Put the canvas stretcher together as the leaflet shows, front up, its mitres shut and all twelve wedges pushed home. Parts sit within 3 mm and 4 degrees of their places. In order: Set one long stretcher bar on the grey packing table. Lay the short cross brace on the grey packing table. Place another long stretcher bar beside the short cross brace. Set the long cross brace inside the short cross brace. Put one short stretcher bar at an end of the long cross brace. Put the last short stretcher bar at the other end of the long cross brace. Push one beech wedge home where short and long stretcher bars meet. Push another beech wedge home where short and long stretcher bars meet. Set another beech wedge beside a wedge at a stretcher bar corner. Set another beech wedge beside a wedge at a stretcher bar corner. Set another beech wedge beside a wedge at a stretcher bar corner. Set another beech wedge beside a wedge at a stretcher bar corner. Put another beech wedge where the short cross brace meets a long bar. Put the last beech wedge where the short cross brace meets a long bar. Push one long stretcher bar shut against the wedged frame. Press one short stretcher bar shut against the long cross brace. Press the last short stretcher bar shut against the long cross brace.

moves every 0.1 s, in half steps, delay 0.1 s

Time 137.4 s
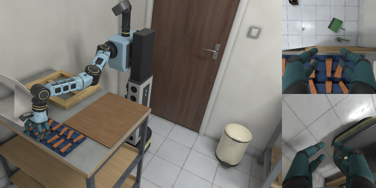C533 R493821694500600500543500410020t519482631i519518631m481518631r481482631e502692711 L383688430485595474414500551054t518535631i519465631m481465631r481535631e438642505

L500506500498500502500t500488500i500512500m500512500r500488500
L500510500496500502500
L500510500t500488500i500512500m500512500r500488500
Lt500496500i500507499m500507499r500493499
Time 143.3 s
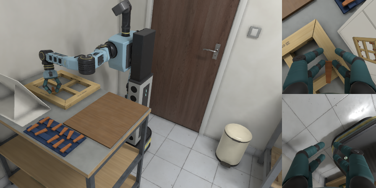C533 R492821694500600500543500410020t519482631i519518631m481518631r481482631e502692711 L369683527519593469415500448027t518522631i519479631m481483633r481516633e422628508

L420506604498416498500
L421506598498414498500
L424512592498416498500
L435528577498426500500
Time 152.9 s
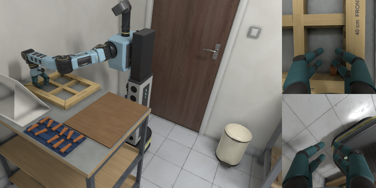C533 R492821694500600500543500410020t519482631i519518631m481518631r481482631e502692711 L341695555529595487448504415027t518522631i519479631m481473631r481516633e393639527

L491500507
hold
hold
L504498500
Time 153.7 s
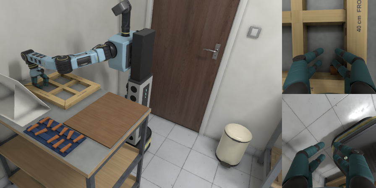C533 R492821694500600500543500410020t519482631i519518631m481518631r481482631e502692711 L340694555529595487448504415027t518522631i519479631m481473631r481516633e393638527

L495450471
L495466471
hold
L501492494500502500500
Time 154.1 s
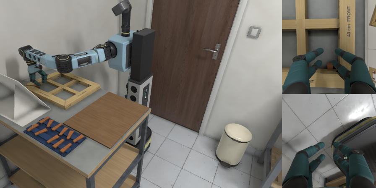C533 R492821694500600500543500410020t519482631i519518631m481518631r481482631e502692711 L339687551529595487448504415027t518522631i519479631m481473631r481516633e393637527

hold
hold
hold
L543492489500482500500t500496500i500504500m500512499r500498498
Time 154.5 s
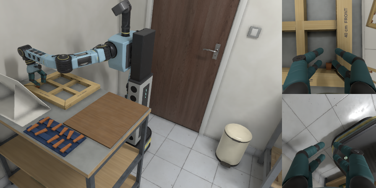C533 R492821694500600500543500410020t519482631i519518631m481518631r481482631e502692711 L339686551529595487447504415027t518522631i519479631m481473631r481516633e393637527

L583488479500462502500m500512499
L616486466500448502500m500511500
L629486462500440500500t500496500i500504500m500505500
L631488460500438498500t500496500i500504500m500503500e619464426
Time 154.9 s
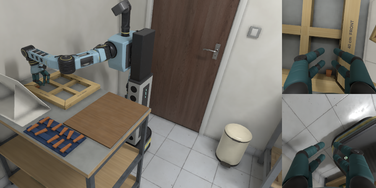C533 R492821694500600500543500410020t519482631i519518631m481518631r481482631e502692711 L351685547529595492465503406020t518518631i519482631m481484631r481514631e406633515

L628490456500434498500t500498500i500501500m500501500e623468439
L626492449500432496500t500496499i500508498m500510497r500491497e637474446
L625494441500428496500t501500500i500500501m500501500r500499500
L618496430500424496500t500494498i500509497m500509497r500491497
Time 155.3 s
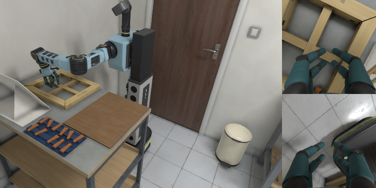C533 R492821694500600500543500410020t519482631i519518631m481518631r481482631e502692711 L372683540530595503501503400011t518514630i519487630m481489630r481511630e428628506

L609496419500422498500t500502501i500498501m500497501r500503501
L595496406500418498500t500500501m500496501r500504501e639480499
L578496394500418498500m500495502e624488507
L557498383500416498500i500498501e593492512
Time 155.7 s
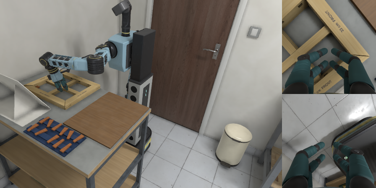C533 R492821694500600500543500410020t519482631i519518631m481518631r481482631e502692711 L387683529527595514538503407009t518514630i519488630m481489630r481510630e447624504

L538502375498418498500e563494511
L518504369498422498500e532500505
L504506368498426498500e508502501
L492508368498430498500e486506496
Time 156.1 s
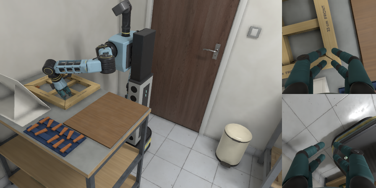C533 R493821694500600500543500410020t519482631i519518631m481518631r481482631e502692711 L394683507517595526579503439011t519513631i519486631m481486631r481513631e460624506

L482510369498434498500e465510492
L474510370496436498500e449514490
L469512374496438498500
L467516378496442498500
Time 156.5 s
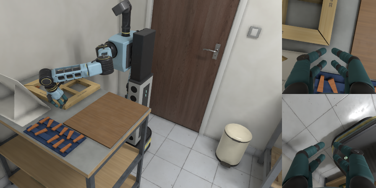C533 R493821694500600500543500410020t519482631i519518631m481518631r481482631e502692711 L392685488509595531595501468011t519513631i519486631m481486631r481513631e455625505

L468518388496448500500
L476512421496464500500
hold
hold
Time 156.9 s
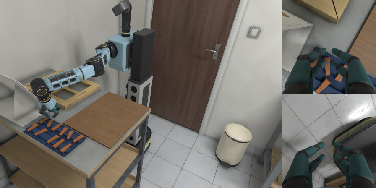C533 R492821694500600500543500410020t519482631i519518631m481518631r481482631e502692711 L387688469500595533600500499011t519513631i519486631m481486631r481513631e441628504

hold
hold
hold
hold
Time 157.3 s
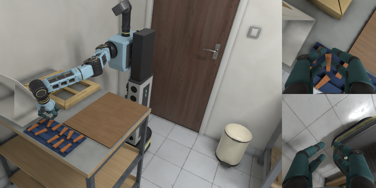C533 R493821694500600500543500410020t519482631i519518631m481518631r481482631e502692711 L386688468500595531600500501011t519513631i519486631m481486631r481513631e441628504

L500500502
L498500502
hold
hold
hold
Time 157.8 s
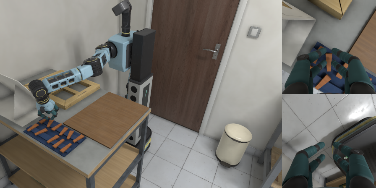C533 R492821694500600500543500410020t519482631i519518631m481518631r481482631e502692711 L386688468500595531600500501011t519513631i519486631m481486631r481513631e440628504

hold
L500510502500498500500
L500520502
L500524502
L500518502
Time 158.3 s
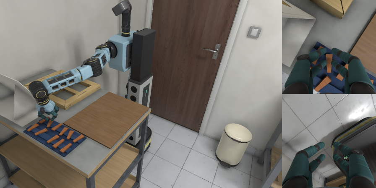C533 R492821694500600500543500410020t519482631i519518631m481518631r481482631e502692711 L386690468500595531600500501011t519513631i519486631m481486631r481513631e440629504

L502514502
L502510502
hold
hold
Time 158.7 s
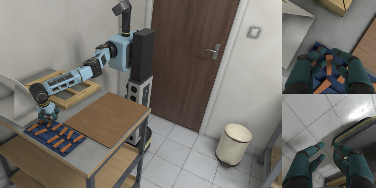C533 R493821694500600500543500410020t519482631i519518631m481518631r481482631e502692711 L386692468500595531600500501011t519513631i519486631m481486631r481513631e440630504

hold
L500500500498502500500
L502500500498508500500r500501501
L504500500500518500500
L506500501500524500500
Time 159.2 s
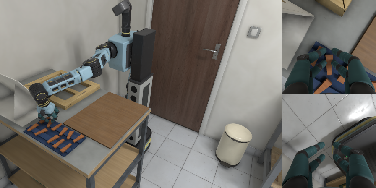C533 R492821694500600500543500410020t519482631i519518631m481518631r481482631e502692711 L386693468500595531600500499011t519513631i519486631m481486631r481514631e439630504

L506500501500528500500
L506500501500528500500
L506500501500530500500
L506500501500530500500
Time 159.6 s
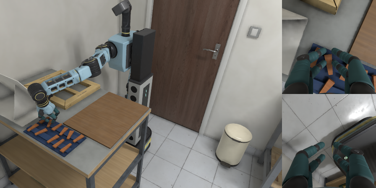C533 R492821694500600500543500410020t519482631i519518631m481518631r481482631e502692711 L387693467506595530598500482011t519513631i519486631m481486631r481515632e437630504

L506500501500530500500r500499499
L506500499500528500500e492506501
L506500499500528500500r500498499
L506500501500528500500m500500499
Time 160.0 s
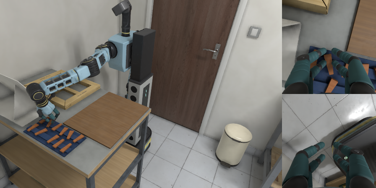C533 R492821694500600500543500410020t519482631i519518631m481518631r481482631e502692711 L388693467510595529594500466011t519513631i519486631m481486631r481515631e436630504

L506500501500530500500
L506498501500530500500m500501499
L506498501500530500500
L506498501500528500500r500498500
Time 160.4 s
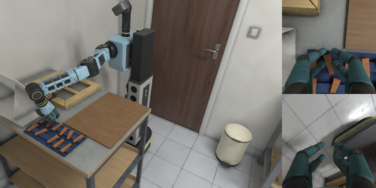C533 R492821694500600500543500410020t519482631i519518631m481518631r481482631e502692711 L388693467514595527588500452011t519513631i519486631m481485631r481514631e435630505

L506500501500528500500m500502500
L506500501500528500500
L506500501500528500500
Lm500502500
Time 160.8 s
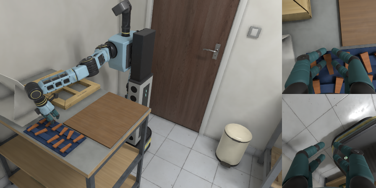C533 R492821694500600500543500410020t519482631i519518631m481518631r481482631e502692711 L389693467519595525579500439011t519513631i519486631m481485631r481514631e435629505

L504498500r500498499
L502490500
L502482502
L505478511500490500500m500502500
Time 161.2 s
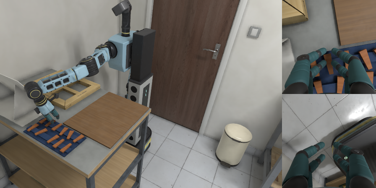C533 R492821694500600500543500410020t519482631i519518631m481518631r481482631e502692711 L389692467520595523575500434011t519513631i519486631m481487631r481513631e435629505

L508480517500480500500m500501500r500501500
L512482523500472500500m500499500e537498496
L512484523500470500500
L508488519500476500500
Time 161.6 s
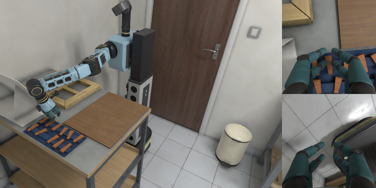C533 R492821694500600500543500410020t519482631i519518631m481518631r481482631e502692711 L391689470517595525583500444011t519513631i519486631m481487631r481513631e440628504

hold
hold
hold
hold
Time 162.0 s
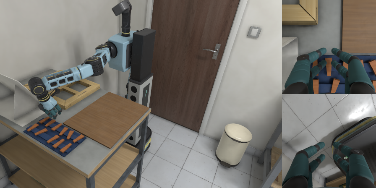C533 R492821694500600500543500410020t519482631i519518631m481518631r481482631e502692711 L391688471516595526586500449011t519513631i519486631m481486631r481514631e442627504

L502504502502496500500t500506500i500494500m500494500r500506500
L500510504502492500500t500508500i500492500m500492500r500508500
Li500493500m500493500
L500506502
L500512502
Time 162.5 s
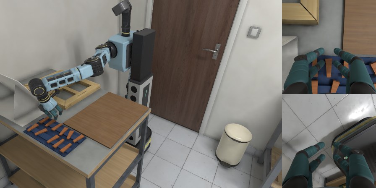C533 R492821694500600500543500410020t519482631i519518631m481518631r481482631e502692711 L391689471515595528588500452024t519520631i519480631m481480631r481520631e441628504

L502520502
L502524502
L502524500
L502516500
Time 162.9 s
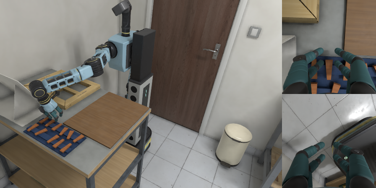C533 R492821694500600500543500410020t519482631i519518631m481518631r481482631e502692711 L391693471515595528588500452027t519521631i519479631m481479631r481522631e441629504

hold
hold
hold
hold
hold
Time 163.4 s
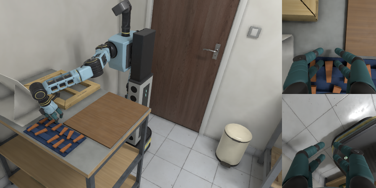C533 R492821694500600500543500410020t519482631i519518631m481518631r481482631e502692711 L391694471515595528588500452027t519521631i519479631m481478631r481522631e441629504

hold
L502498502
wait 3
Lm500511499r500489500
hold
Lm500511499r500489499
Lm500512498r500487498
Lm500513497r500486496
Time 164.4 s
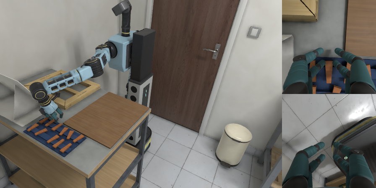C533 R492821694500600500543500410020t519482631i519518631m481518631r481482631e502692711 L391694471515595528588500452027t519521631i519479631m481483632r481517632e441629504

hold
hold
hold
hold
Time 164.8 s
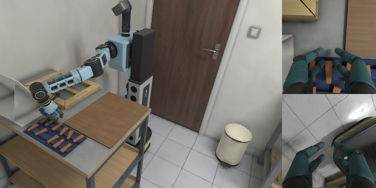C533 R492821694500600500543500410020t519482631i519518631m481518631r481482631e502692711 L391694471515595528588500452027t519521631i519479631m481484633r481516633e441629504

L502484502
L505468509500502500500
L513458544500518498500
L523458587502538498500e560476503
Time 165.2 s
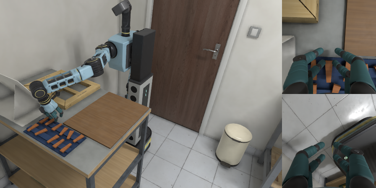C533 R492821694500600500543500410020t519482631i519518631m481518631r481482631e502692711 L391691473515595527587500450027t519521631i519479631m481484633r481516633e443627504

L531462620502552498500e576476506
L533466636502560498500e572482508
L533472642504562498500
L526476646504564498500
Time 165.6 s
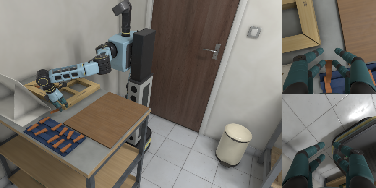C533 R493821694500600500543500410020t519482631i519518631m481518631r481482631e502692711 L396685493524595521567499426027t519521631i519479631m481484633r481516633e455624505

L522484647504566496500e521488506
L514488648504566496500e500494502
L506494650504568496500e480504496
L496496648504568496500e451506493
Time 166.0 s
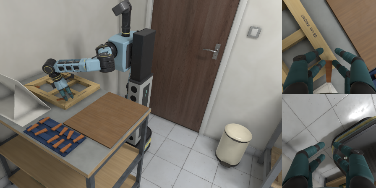C533 R493821694500600500543500410020t519482631i519518631m481518631r481482631e502692711 L399683513530594513540499409027t519521631i519479631m481484633r481516633e458622506

L484498647504570496500
L474500646502570496500e396496495
L462500645502570496500e369502502
L452502642502570496500e348516514
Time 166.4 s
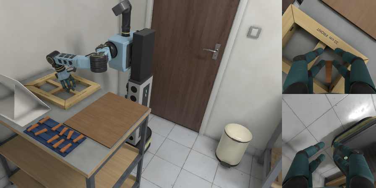C533 R493821694500600500543500410020t519482631i519518631m481518631r481482631e502692711 L395683539535594498497499400027t519521631i519479631m481484633r481516633e442622505

L443504639502568496500e334538528
L435504634502568496500
L426506629502566498500
L422506626502564498500
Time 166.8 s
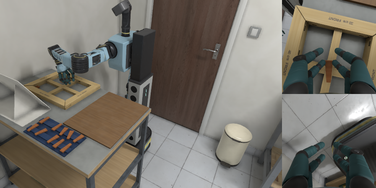C533 R492821694500600500543500410020t519482631i519518631m481518631r481482631e502692711 L384683560534593485460500408027t519521631i519479631m481484633r481516633e415629511

L416508624502564498500e354560601
L417510618502562500500
L424528602500554500500
L439546582500544502500
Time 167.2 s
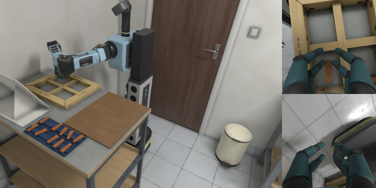C533 R492821694500600500543500410020t519482631i519518631m481518631r481482631e502692711 L370685579529592474431501427027t519521631i519478631m481484633r481516633e393638527

L462556552500530502500
L481552526
L495536510
hold
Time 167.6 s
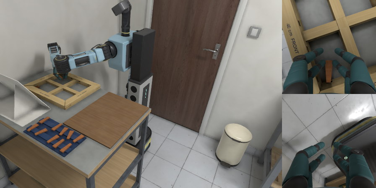C533 R492821694500600500544500410020t519482631i519518631m481518631r481482631e502692711 L365694585525592470423501437027t519521631i519478631m481484633r481516633e388642535

hold
hold
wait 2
Le498486500
Le496468500
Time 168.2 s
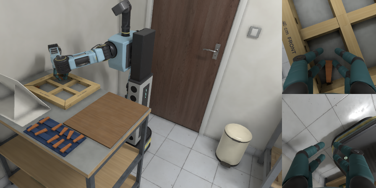C533 R492821694500600500543500410020t519482631i519518631m481518631r481482631e502692711 L365695585525592471423501437027t519521631i519478631m481484633r481516633e388642535

Le494456501
Le494454501
Re498500502 Le496452504
Le497452506
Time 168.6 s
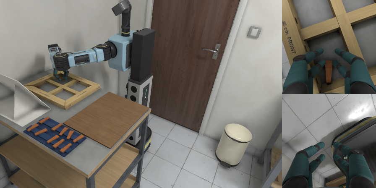C533 R492821694500600500543500410020t519482631i519518631m481518631r481482631e502692711 L365695585525592470422501437027t519521631i519478631m481484633r481516633e387637535

Le497452508
Le497448512
Le499444512
L502498500e498440518
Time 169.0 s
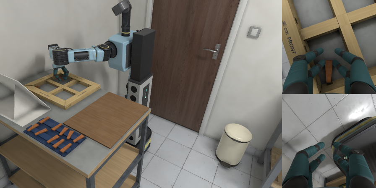C533 R492821694500600500544500410020t519482631i519518631m481518631r481482631e502692711 L365695585525592471422501437027t519521631i519478631m481484633r481516633e387627536

Le500448514
hold
hold
L502498498
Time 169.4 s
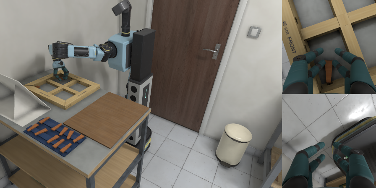C533 R492821694500600500543500410020t519482631i519518631m481518631r481482631e502692711 L365695585525592471423501437027t519521631i519478631m481484633r481516633e387620538

hold
hold
L502502500500498502500
L502504500
Le500508496
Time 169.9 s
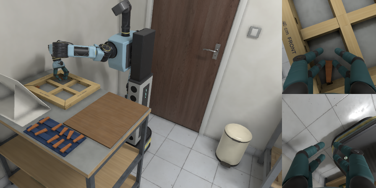C533 R492821694500600500543500410020t519482631i519518631m481518631r481482631e502692711 L365695585524592471423500436027t519521631i519478631m481484633r481516633e387620538

hold
L496500502
L491500505e495506506
L487498509e493508509
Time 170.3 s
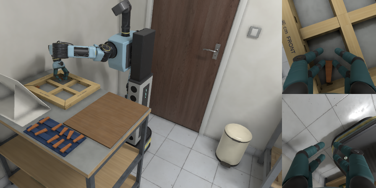C533 R492821694500600500543500410020t519482631i519518631m481518631r481482631e502692711 L364695586524593471423500436027t519521631i519478631m481484633r481516633e386621538

L487498511e493508509
Le493510509
hold
hold
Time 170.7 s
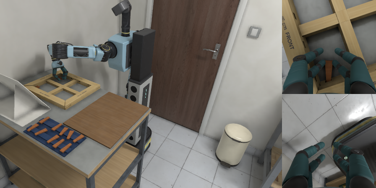C533 R492821694500600500543500410020t519482631i519518631m481518631r481482631e502692711 L362695587524592471423500436027t519521631i519478631m481484633r481516633e385623539

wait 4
L502500498
hold
hold
L497500506
L493500509
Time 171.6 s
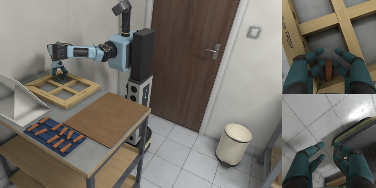C533 R492821694500600500543500410020t519482631i519518631m481518631r481482631e502692711 L362695587524593471423500436027t519521631i519478631m481484633r481516633e385623539

L493500509502500500500
L495498506
hold
hold
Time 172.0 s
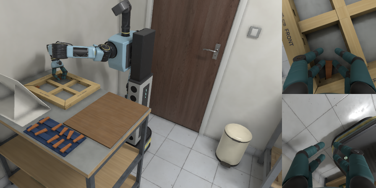C533 R492821694500600500543500410020t519482631i519518631m481518631r481482631e502692711 L361696588524593471423500436027t519521631i519478631m481484633r481516633e385623541

hold
L502500500m500497500r500511500
Lm500496500r500510499
Lm500495500
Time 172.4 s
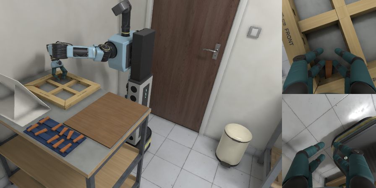C533 R492821694500600500543500410020t519482631i519518631m481518631r481482631e502692711 L361696588524593472423501436027t519521631i519478631m481483633r481519633e385623541

Lm500497500r500510499
Lm500499499r500504499
Lm500501499r500501500
Lm500502498
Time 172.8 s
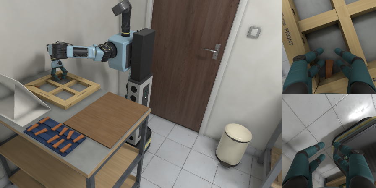C533 R492821694500600500543500410020t519482631i519518631m481518631r481482631e502692711 L361696588524593472423501436027t519521631i519478631m481481632r481528632e385623541

hold
Lm500500499
Lm500499500
hold
Lr500500499
hold
Lm500499500
L505498494
L511500487
L514502481500496502500
L517502478500488504500
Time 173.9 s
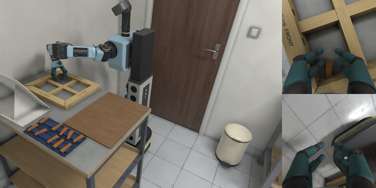C533 R492821694500600500543500410020t519482631i519518631m481518631r481482631e502692711 L361696587524593472423500436027t519521631i519478631m481481631r481527631e386623539

L513502477499480506500
L506500479501472506500e515518471
L500500480501466508500
L496500483501462510500
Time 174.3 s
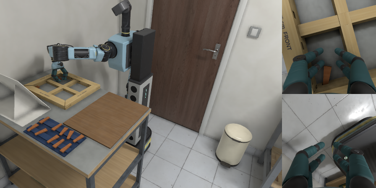C533 R492821694500600500543500410020t519482631i519518631m481518631r481482631e502692711 L363696584524594475431498428027t519521631i519478631m481480631r481527631e388626534

L495500489501466510500
L494500497499472508500
L495498506500482504500m500501501
L499498512
